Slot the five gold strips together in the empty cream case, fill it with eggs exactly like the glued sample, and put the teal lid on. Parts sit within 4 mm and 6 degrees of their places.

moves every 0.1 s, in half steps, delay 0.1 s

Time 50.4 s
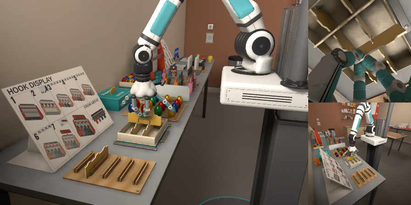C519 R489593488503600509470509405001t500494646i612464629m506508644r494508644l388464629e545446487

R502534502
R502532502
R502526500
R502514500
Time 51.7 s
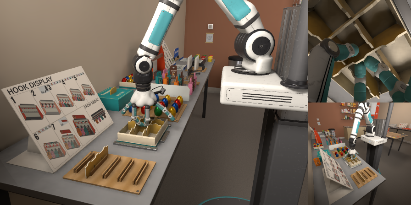C519 R489602488503600509470509405016t500483646i612464629m508514645r492513645l388464629e539451486

Rm512507505r487509505
Rm512505504r487507504
R502506500502500500500t500501500m512502504r488503504
R502506500m511500503r489500503
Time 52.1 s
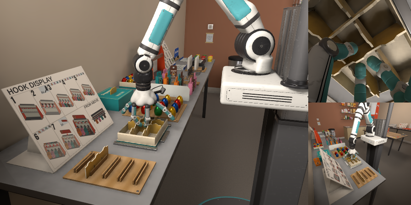C519 R489601488502600508470509405023t500482647i612464629m511517647r489517647l388464629e539451487

Rm511497502r490497502
Rm510496501r490496501
Rm509496500r490495500
R504502504m508497500r490496500
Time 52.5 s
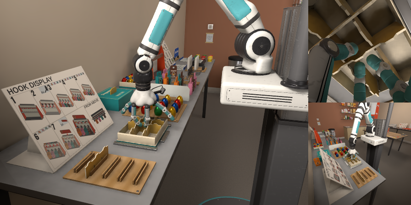C519 R489601488502600508470509405021t500482647i612464629m512515648r489515647l388464629e539451486

R504482502m507499499
R498460494502506500500m506501500r492500501
R481452465500524500500m501505500r498505501
R464460437498542500500t500499500m495503500r506504500
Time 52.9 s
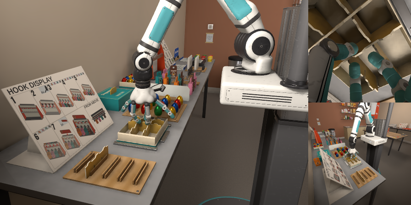C519 R489598488503600509469509405023t500482647i612464629m517511646r482510647l388464629e542449486

R456478425498552502500t500498500m494502500r507503499
R456490423496556502500r506501499
R458496425496556502500t500498500
R458498429496556504500
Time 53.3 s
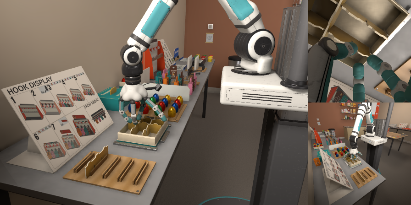C519 R481592474504600507440508420023t500481647i612464629m512515646r487515647l388464629e540450480

R460498431496556504500
R460498431498554504500
R460498431498554504500
R460498429498556504500
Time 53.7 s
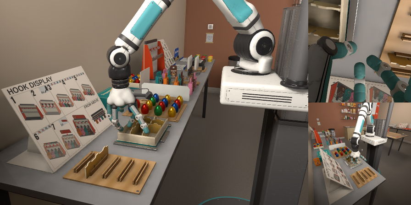C519 R470592455504600503410505457023t500480647i612464629m511515646r489515646l388464629e536455473

R460498427498556504500
R458500427498556504500
R458502427498554504500
R460504429500548504500
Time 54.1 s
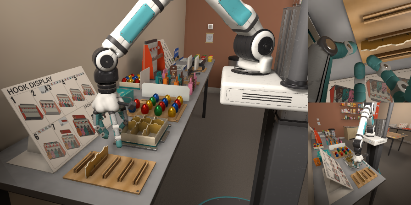C519 R461592438502600501400503498023t500480647i612464629m511515646r489515646l388464629e531462466

R468510443500538504500
R479516463498526504500
R492510484498514502500
R500500496
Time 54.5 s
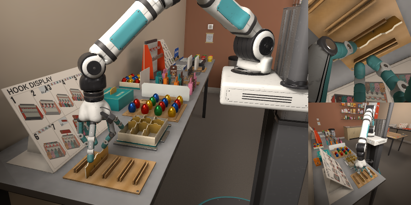C519 R454595426501600500404501527023t500480647i612464629m511515646r489515646l388464629e527470460

hold
hold
R502516502
R500534502500498502500
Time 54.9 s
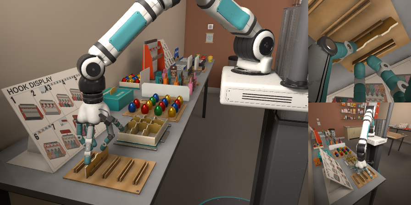C519 R453595425500600500404500529023t500480647i612464629m511515646r489515646l388464629e527470460

R502538502
R502530500
R502516500500500500500
R502504502
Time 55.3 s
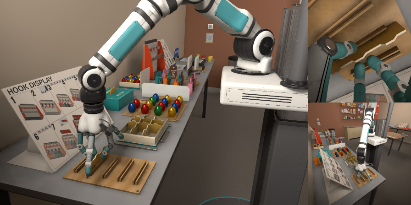C519 R453603425500600500404500529023t500480647i612464629m511515646r489515646l388464629e525474458

hold
hold
Rt500509500m496494500r504494500
Rt500513498m492490495r507490495
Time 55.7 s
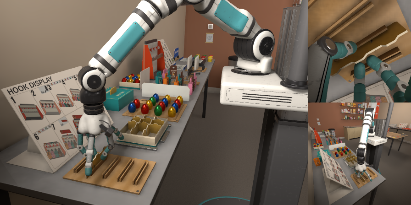C519 R453603425500600500404500529022t500480647i612464629m511515646r489515646l388464629e524475458

Rt500515497m492489494r508489494
Rt500512495m491488491r509488491
Rt500511495m492490493r508490493
Rt500516491m492490493
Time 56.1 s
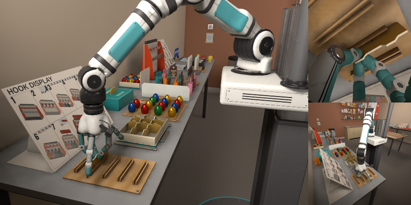C519 R453603425500600500404500529001t500492646i612464629m506507643r494507643l388464629e524475458

Rt500519489m491490491r508491493
Rm490490490r510490490
Rm490489490r510489490
hold
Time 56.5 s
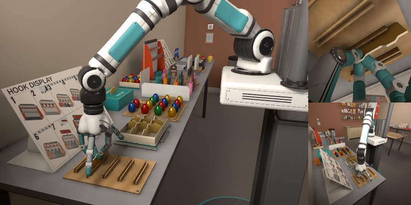C519 R453603425500600500404500529000t500494646i612464629m506507644r494507644l388464629e524475458

hold
R502480500
R502460502
R506440508
R513430518500498500500
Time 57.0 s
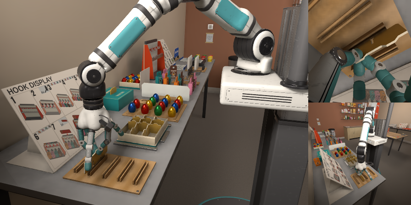C519 R453598425500600500404500528000t500494646i612464629m506507644r494507644l388464629e526473459

R527440539500480500500
R540458559500462498500
R544476565500452498500
R542490563500446498500
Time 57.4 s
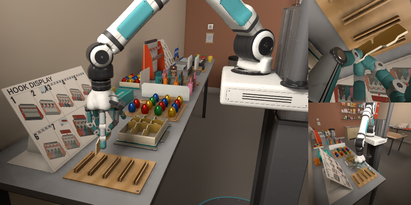C519 R459587435500600500400500509000t500494646i612464629m506507644r494507644l388464629e532462465

R540498559500444498500
R538498557502444498500
R536496555502444498500
R538498555502444496500
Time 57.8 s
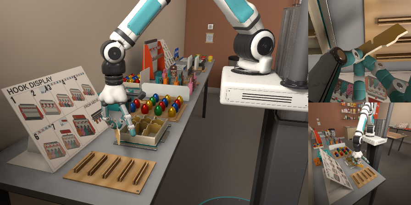C519 R466586446501600500404501472000t500494646i612464629m506507644r494507644l388464629e537455471

R538498555502442498500
R536498555502442498500
R538498555502444498500
R538498557502444498500
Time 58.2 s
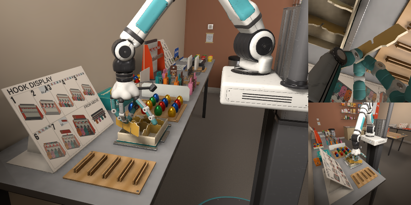C519 R475586460503600502428504430000t500494646i612464629m506507644r494507644l388464629e541450476

R540500559502446498500
R540504559502448498500
R533508549502458500500
R523510535500470500500
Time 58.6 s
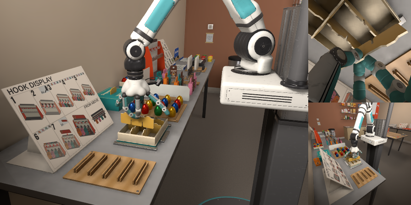C519 R483587473502600504462505408000t500494646i612464629m506507644r494507644l388464629e546446481

R513506518500484500500
hold
hold
hold
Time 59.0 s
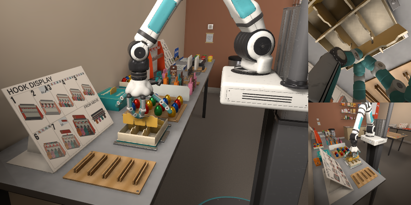C519 R485589476501600504471505404000t500494646i612464629m506507644r494507644l388464629e546446483

R504510502506500498500
R504520502508500498500
R502526502506500498500
R502528502
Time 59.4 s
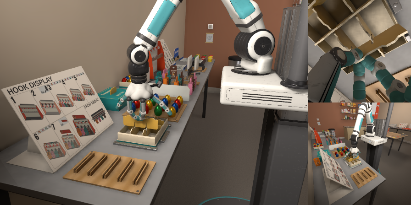C519 R485592476502600508471509405000t500494646i612464629m506507644r494507644l388464629e544447482

R502532500
R502534500
R502532502
R502528502
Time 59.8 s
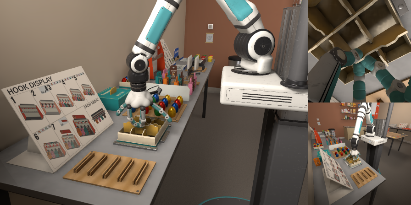C519 R485599476503600509471510405000t500494646i612464629m506507644r494507644l388464629e539451481

hold
R504502500
hold
hold
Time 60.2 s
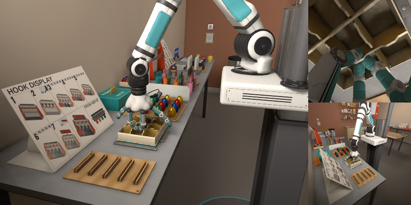C519 R485602476503600509471510405000t500494646i612464629m506507644r494507644l388464629e537453480

R502500502
hold
Rt500503496m503505502r497505502
Rt500490500m505508503r495508503
Rt500490500m506509503
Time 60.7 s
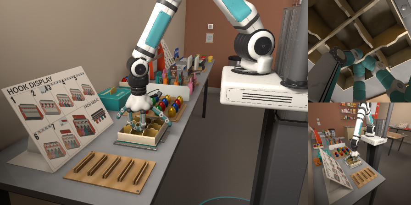C519 R485602476503600509471510405003t500493646i612464629m506509644r493509644l388464629e537453480

Rt500489500m507510504r493510504
Rt500491500m509510504r492510504
Rt500496501m511510505r489510505
Rt500500501m514510506r487510505
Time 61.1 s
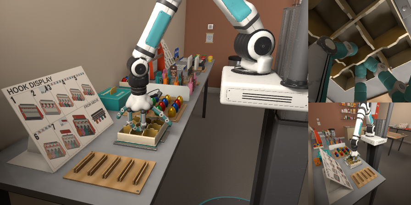C519 R485602477503600509471509405017t500480645i612464629m507513645r493513645l388464629e537453480

Rm516509506r484510506
Rm518508505r483508505
Rm520507505r480507505
hold
Rm520506505
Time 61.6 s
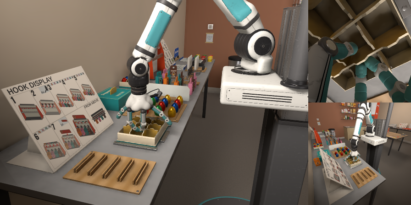C519 R485602477503600509471509405019t500481646i612464629m508514646r492515646l388464629e537453481

Rm519506504r480506504
Rr482506504
Rm516506503r483505504
Rm515506503r484504504
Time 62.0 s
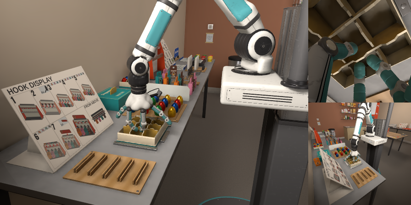C519 R485601476502600508471508405021t500481646i612464629m512515647r489515647l388464629e537452481

Rm514506503r484503504
Rm513505504r485503504
Rm512505504r485502503
Rm511505504r486501503
Rm510504504
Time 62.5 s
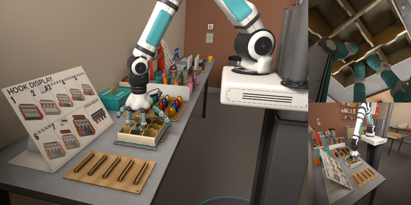C519 R485601476502600508471508405021t500481646i612464629m512515647r489515647l388464629e537452481

Rm509504503r487501502
Rm508504503r488500501
Rm507504502r489500501
Rr490501501
Rm506504502
Rm506505502r492501502
hold
Rr493502503
Rr494501503
R504500502t500485500i471509517m509512500r492512500l529509517
R504474502i468510518m509512500l532510518
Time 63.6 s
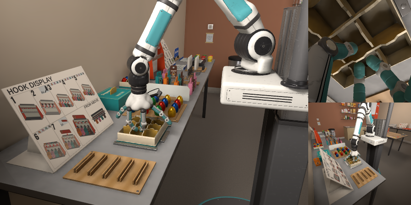C519 R485601476502600508472508404021t500481646i612464629m511515646r489515647l388464629e537452481

R502448514i469510514l531510514
R504442550500500500500i481506505l519507505
R505456588496500502500i486505501l514505501
R505478612i488504500l512504500
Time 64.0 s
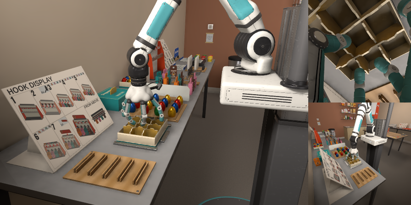C519 R485593481502600509471509405049t500467646i578474646m519526646r481526646l422474646e543448484

R504492622496500502500i489504500l511503500
R504498626496500502500i489504500l511503500
R506498626496500500500i489504500l511503500
R506498626496500500500i489504500l511504500
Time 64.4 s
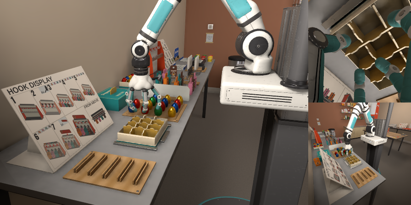C519 R485590507501600504471504404050t500466646i564479646m520527646r481527647l436479647e546446496

R506500622498500502500i489503500l511504500
R505504612498500502500i489503500l511504500
R503508594i489503500l511504500
R504516566500500500500i489504500l511504500
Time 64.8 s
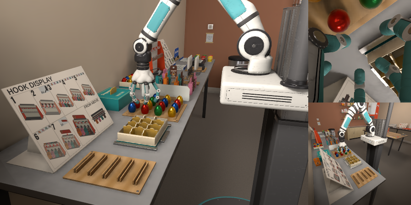C519 R486590533501600501471501404051t500466646i551483646m520527646r481527647l449483647e545448509

R503518538i489504500l511504500
R502510516500500502500i489504500l511504500
R502502504t500501500i498500500m499499500r501499500l502500500
Rt500505499i497501499m496495498r504495498l503501499
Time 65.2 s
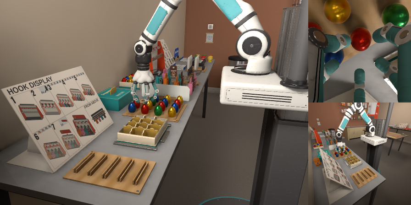C519 R486594543500600500472500404051t500466646i539488647m520527646r481527647l461488647e543452515

Rt500500501i498501500m500501500r500501500l502500500
Rt500499500i496502500m501501500l504501500
Ri496501500r498503501l504501500
Rt500500499i499500500m500500501r499500500l501500500
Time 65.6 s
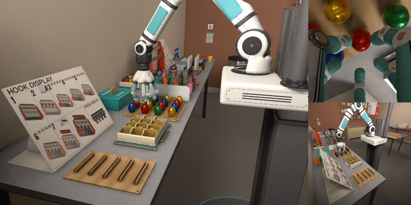C519 R486594543500600500471500404048t500468647i536489646m519526646r482526646l464488646e544452515

Rt500499500i497501500m501501500r499500500l503501500
Rm500501500l502501500
hold
Ri500500501l500500501
R506510502t500503500i497501500m498497500r502497500l503501500
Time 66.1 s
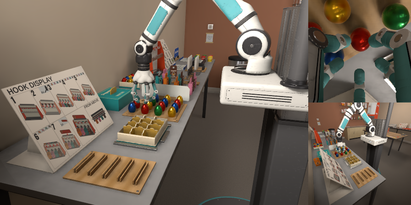C519 R486594543500600500471500404050t500467646i532490646m519527646r480527646l468490646e544452515

R512528502t500504500i495501500m498496500r503497500l505501500
R512538502t500504500r503497500
R506538502t500504500i495502500m498496500r503496500l505502500
R502526502t500504500i495502500m497497500r503496500l505502500
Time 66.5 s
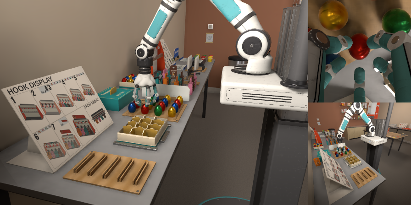C519 R487599543500600500471500404044t500470646i528491647m518524646r483524646l472490647e541454517

Rt500504500i495502500m497497500l505502500
Rt500504500i495502500m497496500r503496500l505502500
Rt500504500i495502500r503496500l505502500
Rt500504500i495502500m497496500r503496500l505502500
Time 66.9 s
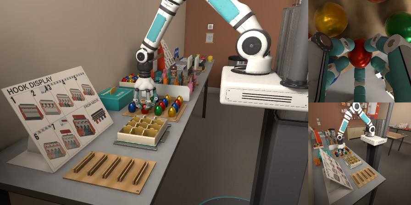C519 R487602544500600500471500404034t500475646i523493647m515521646r485520647l477493647e539456518

Rt500504500i499500500m500499500r500500499l501500500
R502488500t500502499i495502497m498497498r503496498l505501498
R502472500t500505497i490503495m495493496r506492495l509503495
R500452494t500508495i486504492m492489493r509488493l514504492
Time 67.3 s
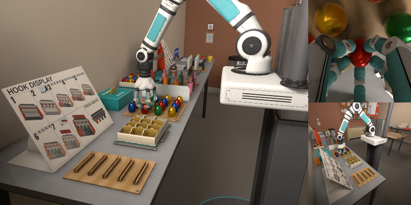C519 R488602544500600500471500404031t500477647i522493648m514520647r486520647l478493648e540455517

R498432488i487504493r508489494l513504493
R491430462
R484438427t500507497m493491495
R479458401
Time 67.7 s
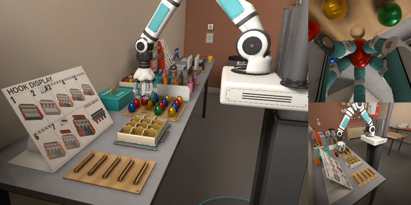C519 R486589540500600500471500404029t500478646i520493646m513518646r487518646l480493646e547448512

R473480389
R471496383
R472500381
R474500381
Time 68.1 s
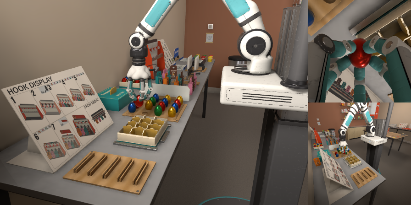C519 R481583516500600501471501404029t500478646i520493646m513518646r487518646l480493646e548445500

R473498383
R475500389
R477506399
R481516415
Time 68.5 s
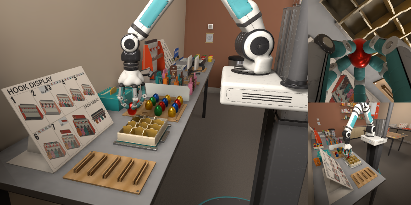C519 R475584490500600501471501404029t500478646i520493646m513518646r487518646l480493646e545446490

R486530434
R491540460
R496546484
R502540498
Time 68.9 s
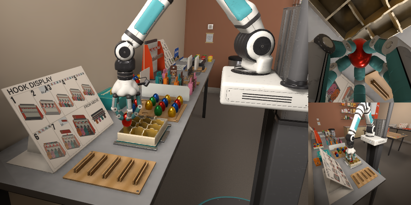C519 R472590475500600501471501404029t500478646i520493646m513518646r487518646l480493646e539451483

R504528502
R502516502
hold
R502498500
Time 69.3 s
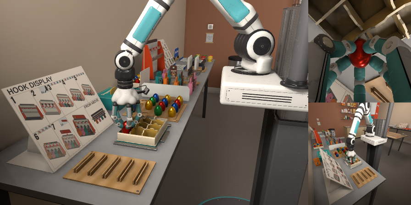C519 R472597474500600500471500404029t500478646i520493646m513518646r487518646l480493646e535455483

hold
Rt500504497i492503496m495495496r505494496l507503496
Rt500497499i502499500m501502500r499502500l498499500
hold
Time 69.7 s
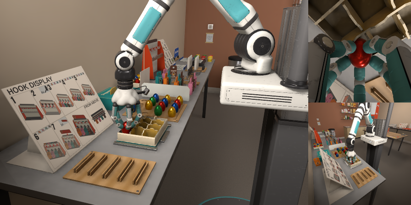C519 R472597474500600500471500404029t500478646i521493646m513518646r487518646l480493646e535455482

Rt500496500i502499500m502502500r499502500l498499500
Rt500495501i502499500m502502500r499502500l498499500
Ri502499500r498502500l498499500
Rt500497501i502499500m502503500l498499500
